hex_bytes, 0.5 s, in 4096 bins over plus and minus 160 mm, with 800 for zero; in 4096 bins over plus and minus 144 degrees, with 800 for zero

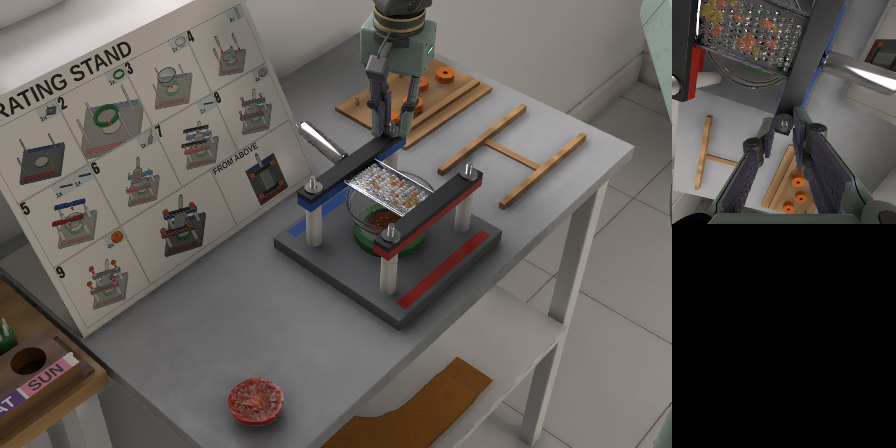R 80 748 1003, 0 100 0, -92 0 39, 21. Base. Camera 882, 0 68 73, 100 0 0

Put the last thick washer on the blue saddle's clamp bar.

7F27F8827800800800D95800800800
